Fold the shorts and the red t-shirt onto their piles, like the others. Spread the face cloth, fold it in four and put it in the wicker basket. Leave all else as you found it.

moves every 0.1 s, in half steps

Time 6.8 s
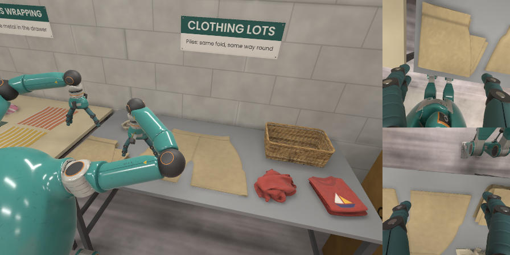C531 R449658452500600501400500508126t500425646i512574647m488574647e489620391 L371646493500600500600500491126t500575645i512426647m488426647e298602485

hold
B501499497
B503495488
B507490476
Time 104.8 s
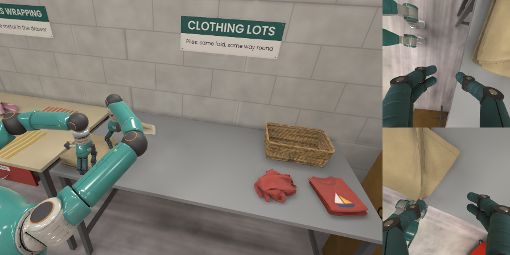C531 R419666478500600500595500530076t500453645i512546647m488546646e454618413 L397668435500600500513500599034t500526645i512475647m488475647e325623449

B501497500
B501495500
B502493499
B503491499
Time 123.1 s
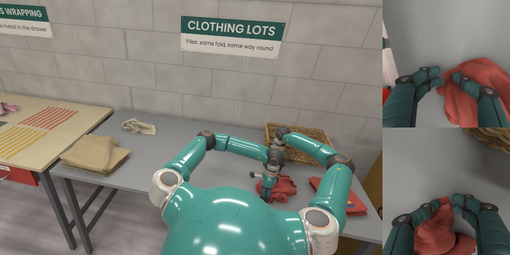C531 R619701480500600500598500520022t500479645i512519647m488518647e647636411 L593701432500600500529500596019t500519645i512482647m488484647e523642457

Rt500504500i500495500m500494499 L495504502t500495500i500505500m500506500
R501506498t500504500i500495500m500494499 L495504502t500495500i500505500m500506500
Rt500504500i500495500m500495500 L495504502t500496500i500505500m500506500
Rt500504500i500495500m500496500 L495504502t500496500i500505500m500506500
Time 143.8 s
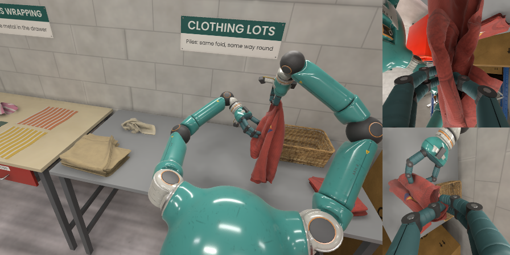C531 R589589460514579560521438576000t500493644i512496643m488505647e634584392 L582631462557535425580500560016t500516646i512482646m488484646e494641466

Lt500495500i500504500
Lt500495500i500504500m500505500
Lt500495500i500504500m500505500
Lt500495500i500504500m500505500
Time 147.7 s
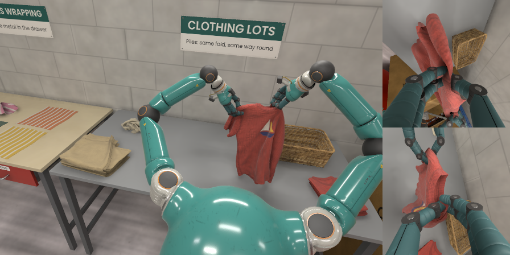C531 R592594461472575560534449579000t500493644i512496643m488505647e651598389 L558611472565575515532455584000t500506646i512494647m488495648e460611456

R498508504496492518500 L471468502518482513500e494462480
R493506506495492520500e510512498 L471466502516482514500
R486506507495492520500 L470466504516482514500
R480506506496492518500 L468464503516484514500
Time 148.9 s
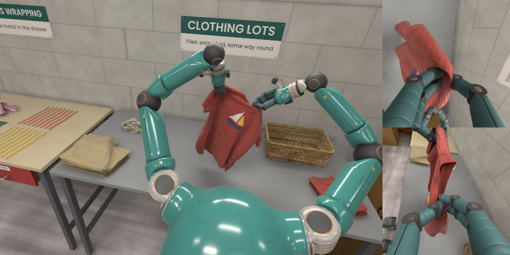C531 R574598466432559544535473590000t500493644i512496643m488505647e653610396 L536585475526574562517433572000t500505646i512494647m488495648e464590445

R466508507498492514500 L475464502511486509500
R475506506498494510500 L479472502507490508500
R482504505498496508500 L484480501506492505500
L491490500
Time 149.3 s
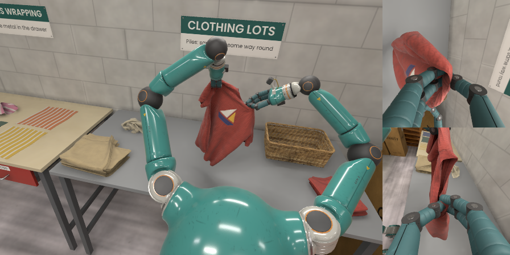C531 R567599468425553540533477591000t500493644i512496643m488505647e651613400 L531579476516571568516430569000t500505646i512494647m488495648e466587442

R498504499
R501502498
hold
hold
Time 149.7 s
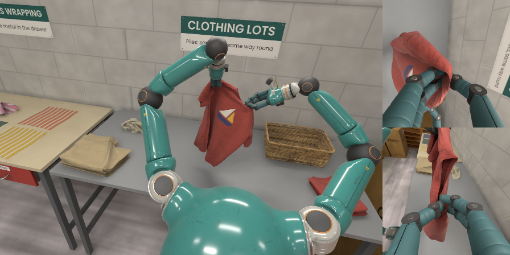C531 R567599468425552540534478592000t500493644i512496643m488505647e651613400 L531579476516571569516429569000t500505646i512494647m488495648e466586442

L500498500500500500500
hold
hold
hold
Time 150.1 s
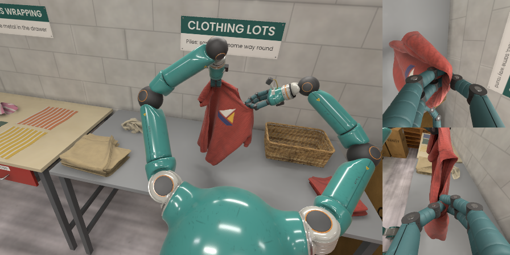C531 R567599467425552540534478592000t500493644i512496643m488505647e651613400 L531579476515571569516430569000t500505646i512494647m488495648e466586442

hold
hold
hold
hold
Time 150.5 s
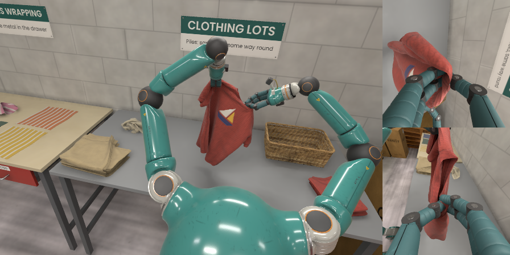C531 R567599467425552540534478592000t500493644i512496643m488505647e651613400 L531579476515571569516429569000t500505646i512494647m488495648e466586442

hold
hold
hold
hold
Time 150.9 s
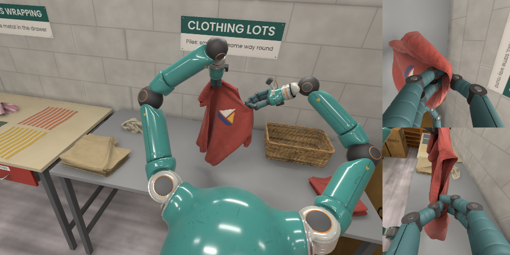C531 R567599467425552540534478592000t500493644i512496643m488505647e651613400 L531579476515571569516429569000t500505646i512494647m488495648e466586442

hold
hold
hold
hold
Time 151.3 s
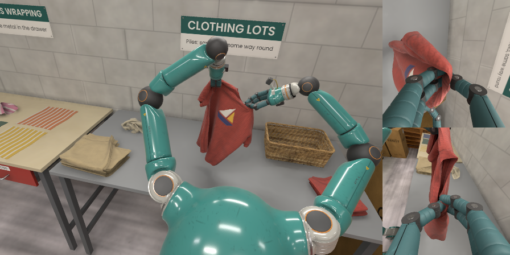C531 R567599467425552540534478592000t500493644i512496643m488505647e651613400 L531579476515571569516429569000t500505646i512494647m488495648e466586442

hold
hold
hold
hold
hold
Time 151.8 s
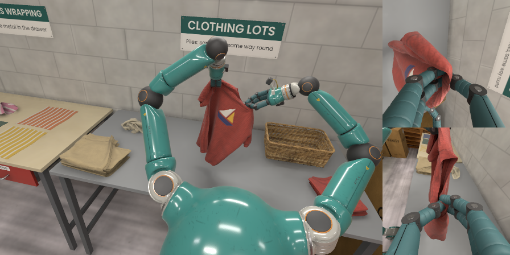C531 R567599467425552540534478592000t500493644i512496643m488505647e651613400 L531579476515571569516429569000t500505646i512494647m488495648e466586442

hold
hold
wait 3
R497508501497498501500
R490516502498496505500
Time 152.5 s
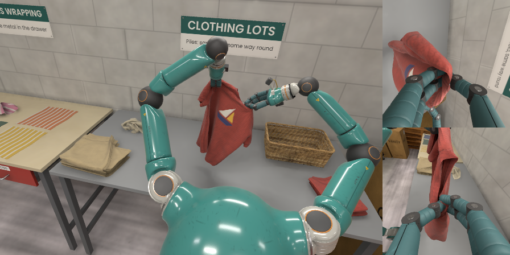C531 R566600468424552539533479592000t500493644i512496643m488505647e651613400 L531579476515571569516429569000t500505646i512494647m488495648e466586442

R482524505495494511500
R477528507494494513500
R474528508493494515500e499524513
R471526506493492515500
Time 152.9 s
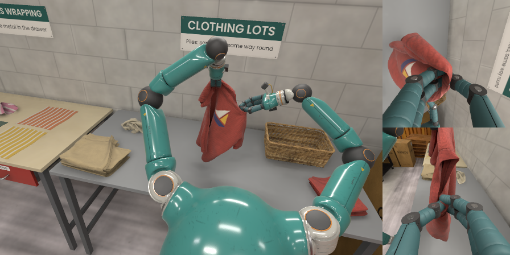C531 R560605469417545533531487594000t500493644i512496643m488505647e651619403 L531579476515571569516429569000t500505646i512494647m488495648e466586442

R470526508494492513500
R470524508493492510500
R473520507493494510500
R475516506494496508500
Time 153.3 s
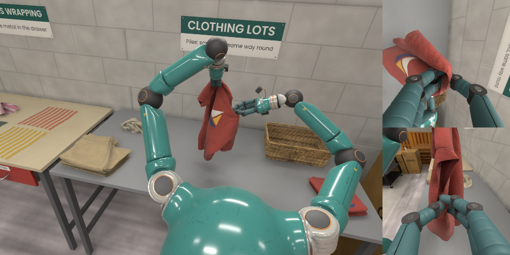C531 R554609471412539527527494596000t500493644i512496643m488505647e649624407 L531579476515571569516429569000t500505646i512494647m488495648e466586442

R480512504496496505500
R488508503497496503500
hold
hold
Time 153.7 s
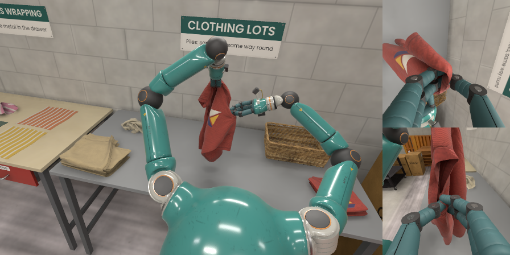C531 R551610471411538524525497597000t500493644i512496643m488505647e647626409 L531579476515571569516429569000t500505646i512494647m488495648e466586442

hold
hold
hold
hold
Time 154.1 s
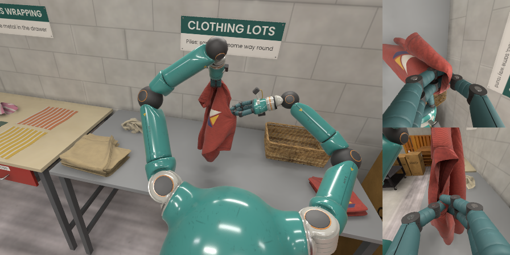C531 R551610471411538524525496597000t500493644i512496643m488505647e647626409 L531579476515571569516429569000t500505646i512494647m488495648e466586442

R505502498t500522487i500489494m500478488
R512502497t500512493i500500498m500490493
R522500495t500490500i500515502m500512499
R529500494t500478501i500536503m500526499
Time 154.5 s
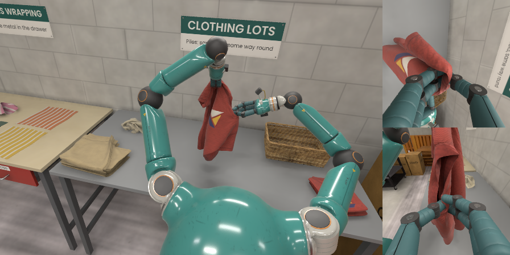C531 R555611470411538524525496597000t500490644i512503644m488508646e649627408 L531579476515571569516429569000t500505646i512494647m488495648e466586442

R532500493t500471502i500535504m500526500
R529500494t500471501i500527502m500524501
R527500495t500487500m500512500
R525500494499500502500t500497500i500504500
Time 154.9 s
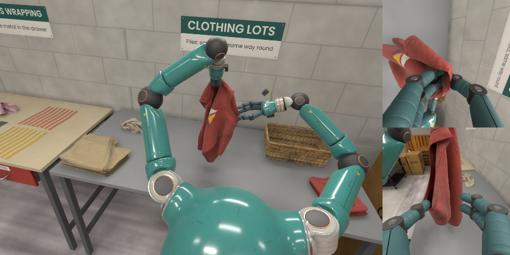C531 R561611469411538524525496597055t500462645i512534647m488534647e652628405 L531579476516571569516429569000t500505646i512494647m488495648e466586442

R525504494
R525510494499498502500t500503500
R522514495499498502500
R520518496e516508483
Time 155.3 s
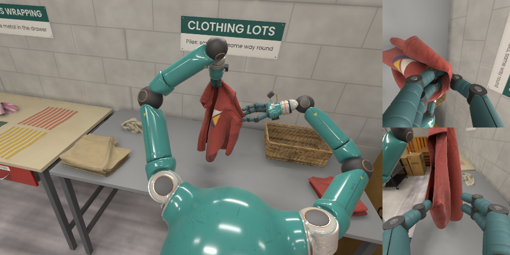C531 R566613468410537523524497597052t500465645i512534647m488535647e655631402 L531579476516571569516429569000t500505646i512494647m488495648e466586442

R520522494499500502500
R522526495499498502500
R521530497499498502500
R520532496499498502500
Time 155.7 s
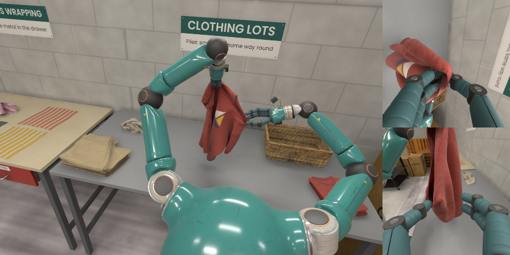C531 R570618467409535523524499597052t500466645i512534647m488535647e659634399 L531579476515571569516430569000t500505646i512494647m488494649e466586442

R515532496
R512532497t500499500 Lt500472482
R510524498499498502500
R507512499
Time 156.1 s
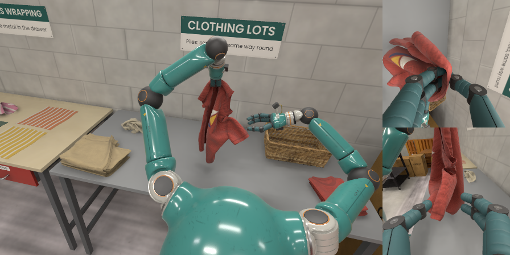C531 R573624466409534521523500597052t500465645i512534647m488535647e661638397 L531579476515571569516429569000t500505646i512494647m488495648e466586442

R503506499
hold
R500500500
hold
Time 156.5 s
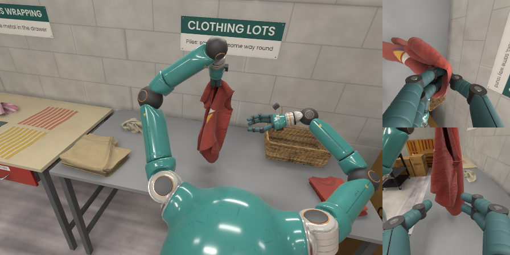C531 R573624466408534521523499597052t500465645i512534647m488535647e661639397 L531579476516571569516429569000t500505646i512494647m488495648e466586442

hold
hold
hold
hold
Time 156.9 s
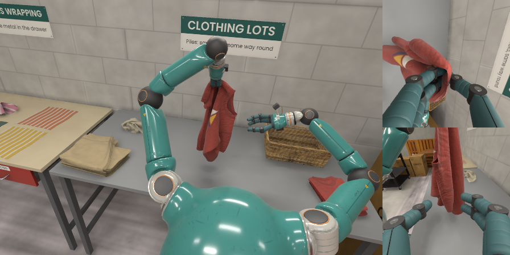C531 R573624466408534521523500597052t500465645i512534647m488535647e661639397 L531579476516571569516429569000t500505646i512494647m488495648e466586442

hold
hold
hold
hold
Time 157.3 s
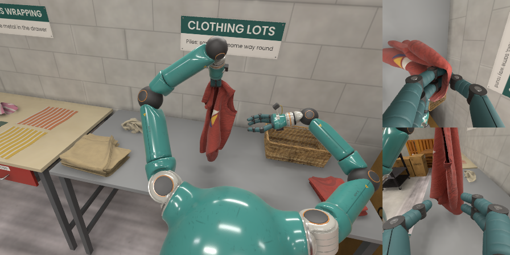C531 R573624466408534521523500597052t500465645i512534647m488535647e661639397 L531579476516571569516429569000t500505646i512494647m488495648e466586442

hold
hold
hold
hold
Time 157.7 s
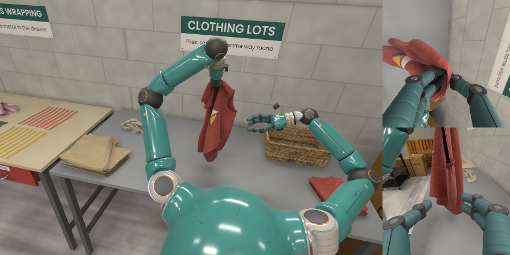C531 R573624466408534521522499597052t500465645i512534647m488535647e661639397 L531579476516571569516429569000t500505646i512494647m488495648e466586442

hold
hold
hold
hold
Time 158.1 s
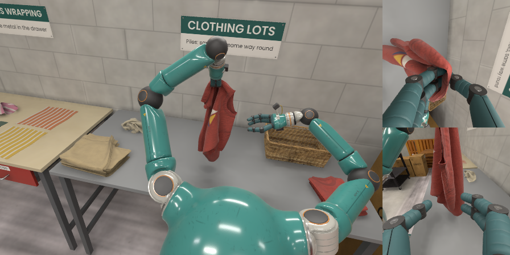C531 R573624466408534521522499597052t500465645i512534647m488535647e661639397 L531579476516571569516429569000t500505646i512494647m488495648e466586442

hold
hold
hold
hold
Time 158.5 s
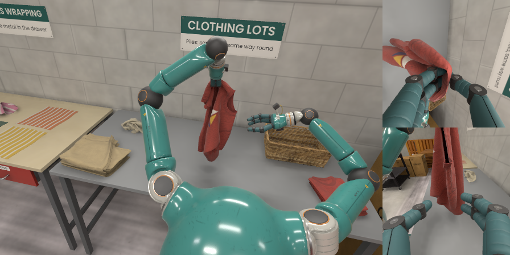C531 R573624466408534521523500597052t500465645i512534647m488535647e661639397 L531579476516571569516429569000t500505646i512494647m488495648e466586442

hold
hold
hold
hold
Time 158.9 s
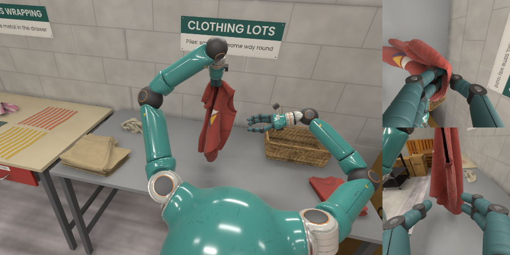C531 R573624466408534521523500597052t500465645i512534647m488535647e661639397 L531579476516571569516429569000t500505646i512494647m488495648e466586442

hold
hold
hold
hold
hold
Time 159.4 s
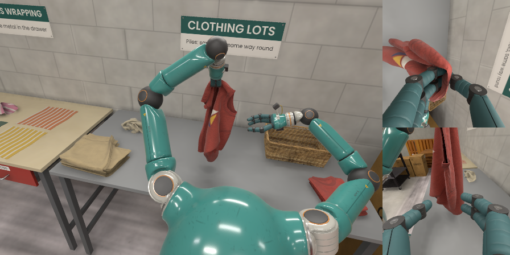C531 R573624466408534521523499597052t500465645i512534647m488535647e661639397 L531579476516571569516429569000t500505646i512494647m488495648e466586442

hold
hold
hold
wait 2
R498500499
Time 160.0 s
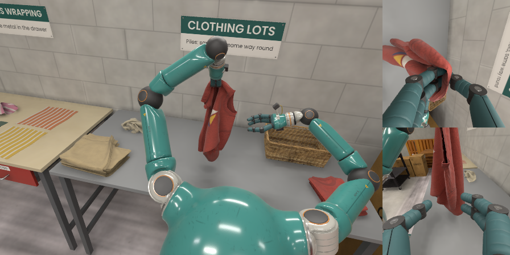C531 R573624466408534521523500597052t500465645i512534647m488535647e661639397 L531579476516571569516429569000t500505646i512494647m488495648e466586442

R491504500
R481508502
R472514505
R463520505
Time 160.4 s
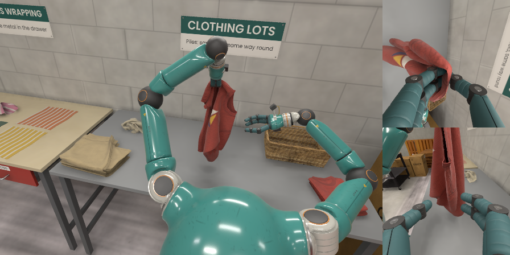C531 R569626467408534521522499597052t500465645i512534647m488535647e660639398 L531579476515571569516429569000t500505646i512494647m488495648e466586442

R460522506
R460520506
R464516506
R470514504
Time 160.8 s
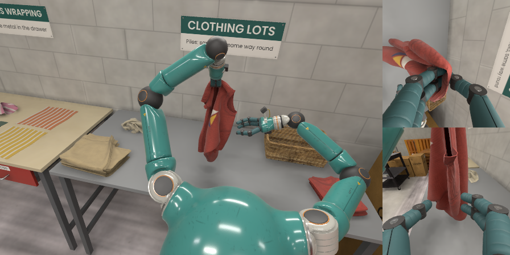C531 R561630468408534521522500597052t500465645i512534647m488535647e657641402 L531579476515571569516429569000t500505646i512494647m488495648e466586442

R477512503
R486508502
R493504501
hold
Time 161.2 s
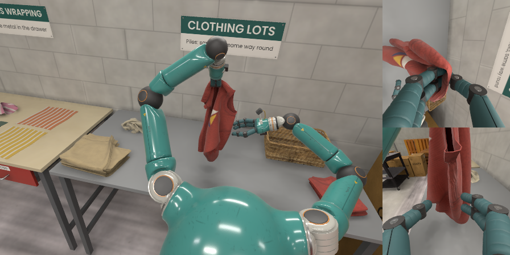C531 R557632469408534521523499597052t500465645i512534647m488535647e655642403 L531579476515571569516429569000t500505646i512494647m488495648e466586442

hold
R500500500
R499500502
R499502506
R499504513
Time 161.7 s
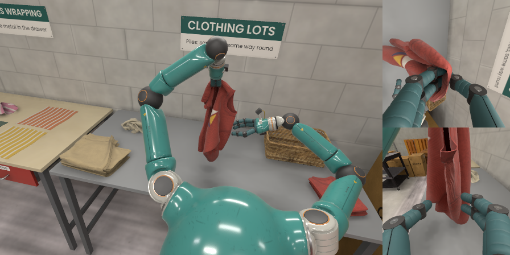C531 R557633469408534521522500597052t500465645i512534647m488535647e655642404 L531579476516571569516429569000t500505646i512494647m488495648e466586442

R497508521e491496509
R493508525e488496512
R488508521e484502515
R487508514
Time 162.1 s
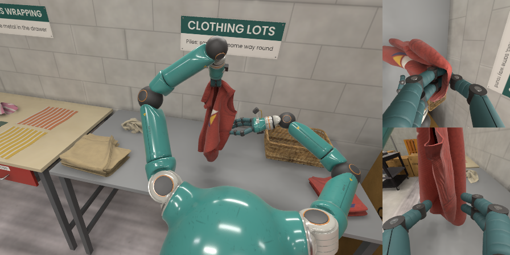C531 R555634474408534521522500597052t500465645i512534647m488535647e652642407 L531578476516571569516429569000t500505646i512494647m488495648e466586442

R484510510
R479510508
R478506505
R480506504
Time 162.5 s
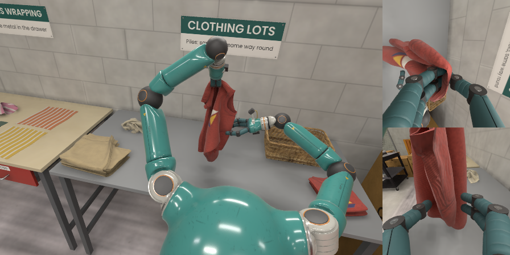C531 R551636476408534521522500597052t500465645i512534647m488535647e649643409 L531579476515571569516429569000t500505646i512494647m488495648e466586442

R484506501
R488504501
R494502499
hold
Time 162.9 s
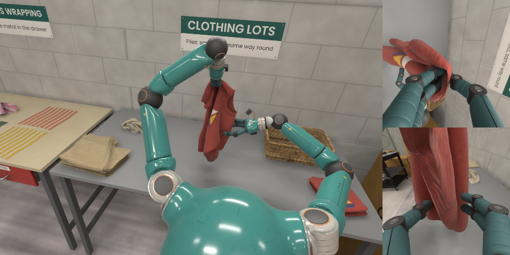C531 R549637476408534521522500597052t500465645i512534647m488535647e648643410 L531579476516571569516429569000t500505646i512494647m488495648e466586442

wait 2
Rt500505500i500495500m500495500
hold
Rt500505500i500495500m500495500
Rt500505500i500495500m500495500
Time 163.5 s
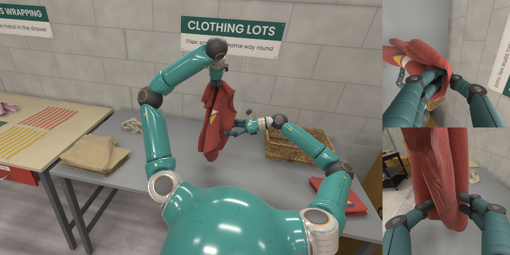C531 R549637476408534521523500597044t500469645i512530647m488531647e648643410 L531579476516571569516429569000t500505646i512494647m488495648e466586442

Rt500505500i500495500m500495500
Rt500505500i500495500m500495500
Rt500505500i500495500m500495500
Rt500505500i500495500m500495500
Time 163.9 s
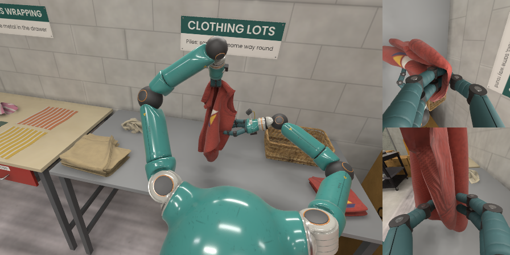C531 R549637476408534521523500597033t500475645i512525647m488525647e648643410 L531579476516571569516429569000t500505646i512494647m488495648e466586442

Rt500505500i500495500m500495500
Rt500505500i500495500m500495500
Rt500505500i500495500m500495500
Rt500505500i500495500m500495500
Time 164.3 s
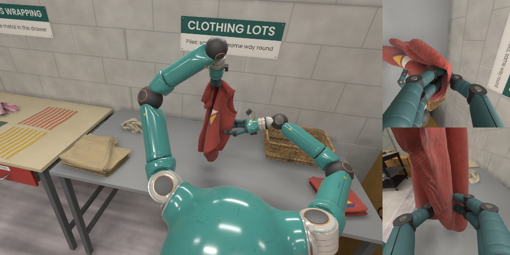C531 R549637476408534521523500597022t500481645i512519647m488520647e648643410 L531579476516571569516429569000t500505646i512494647m488495648e466586442

Rt500505500i500495500m500495500
Rt500505500i500495500m500495500
Rt500505500i500495500m500495500
Rt500505500i500495500m500495500
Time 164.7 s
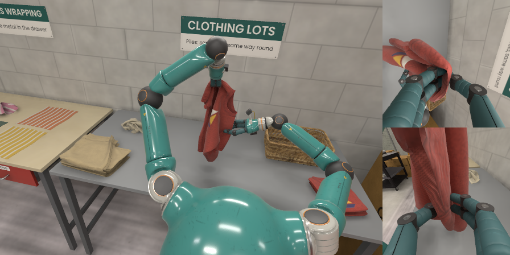C531 R549637476408534521523500597010t500487645i512514647m488514647e648643410 L531579476516571569516429569000t500505646i512494647m488495648e466586442

Rt500505500i500495500m500495500
Rt500505500i500494500m500495500
Rt500505500i500494500m500494500
Rt500505500i500494500m500494500
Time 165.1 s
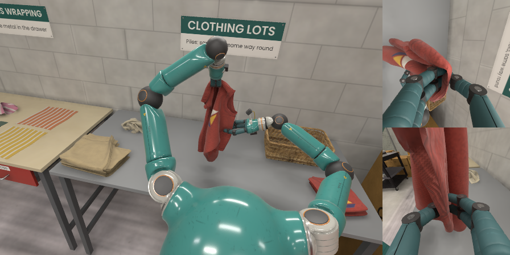C531 R549637476408534521523500597000t500492646i512508647m488509647e648643410 L531579476516571569516429569000t500505646i512494647m488495648e466586442

Rt500505500i500494500m500494500
Rt500502499i500492499m500493499
Rt500504498i500494498
Rt500514493i500488494m500488494
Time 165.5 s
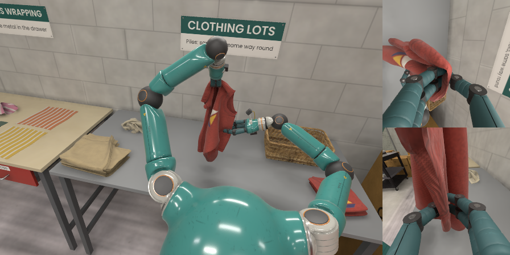C531 R549637476408534521523500597000t500490647i512506649m488507648e648643410 L531579476516571569516429569000t500505646i512494647m488495648e466586442

Rt500525487i500482490m500482490
Rt500531482i500477487m500477487
hold
Rt500528483
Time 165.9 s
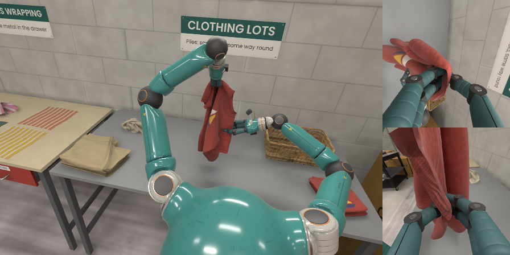C531 R549637476408534521523500597000t500494646i512504647m488505647e648643410 L531579476516571569516429569000t500505646i512494647m488495648e466586442

hold
hold
hold
hold
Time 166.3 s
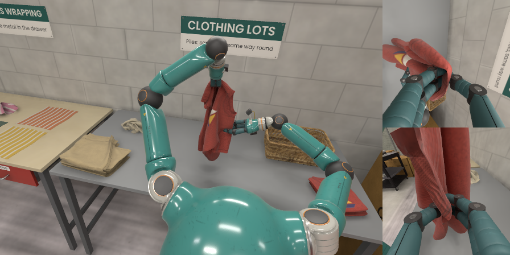C531 R549637476408534521523500597000t500494646i512504647m488505647e648643410 L531579476516571569516429569000t500505646i512494647m488495648e466586442

hold
hold
hold
hold
